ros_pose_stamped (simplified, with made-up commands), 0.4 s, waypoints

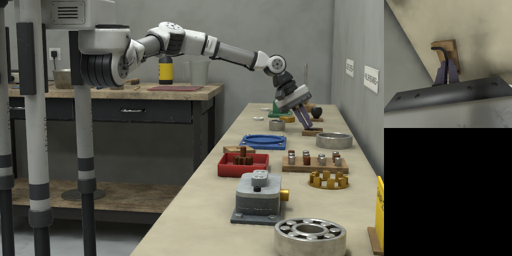R 776 460 892, 51 -1 -86, -86 9 -51, 5. Base. Camera 738 -1409 1167, -18 97 -16, 98 18 0
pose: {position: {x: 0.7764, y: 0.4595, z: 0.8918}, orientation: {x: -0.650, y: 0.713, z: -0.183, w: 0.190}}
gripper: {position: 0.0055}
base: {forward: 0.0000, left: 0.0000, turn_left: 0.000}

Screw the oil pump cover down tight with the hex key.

pose: {position: {x: 0.7760, y: 0.4586, z: 0.8838}, orientation: {x: -0.650, y: 0.713, z: -0.184, w: 0.189}}
gripper: {position: 0.0000}
